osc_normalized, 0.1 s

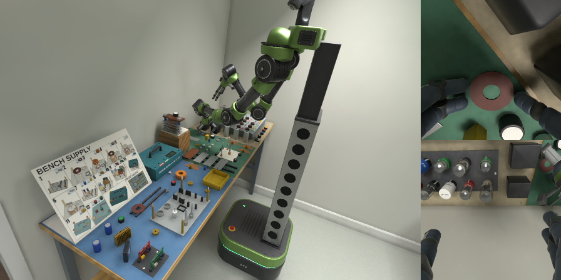R 535 -266 1063, 37 -3 -93, -6 100 -6, 126, tips 0 -75 146, 12 74 147, -12 74 147. L 525 -91 807, 0 0 -100, -71 -70 0, 53, tips 0 36 133, 12 -34 134, -12 -34 134. Base. Camera -128 1299 1556, 36 -81 -46, -89 -45 9

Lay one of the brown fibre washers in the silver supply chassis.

[0.000, 0.000, 0.000, 0.000, 0.000, 0.000, -1.00, 0.000, 0.000, 0.000, 0.000, 0.000, 0.000, 0.000, 0.000, 0.000, -0.002, 0.001, -0.001, 0.000, 0.000, 0.000, 0.17, 0.000, 0.000, 0.000, 0.000, 0.000, 0.000, 0.000, 0.000, 0.000, 0.000, 0.000, 0.000]
